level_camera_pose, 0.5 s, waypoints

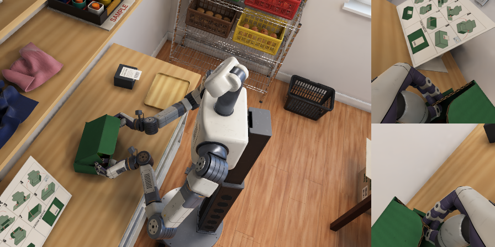R -179 1412 1019, -88 31 -37, -34 15 93, 1, tips 15 36 124, 25 53 126, 7 52 125, -10 43 56, -22 42 51. L -195 1410 797, -83 30 48, 46 -14 88, 2, tips 14 -38 124, 24 -54 126, 7 -55 126, -10 -43 56, -22 -42 51. Base. Camera 2366, 12 79 60, 99 -15 0
R455853505412531463466515593001t500500500i500500500m500500500r500500500l500500500 L451853449417530548546486588002t500500500i500500500m500500500r500500500l500500500 B500500500

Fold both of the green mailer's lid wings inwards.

R455853504413532462465515593004t500497500i500505501m500504500l501499501 L452853451411533533531491595000t504491497i498510496m499506497r500501500
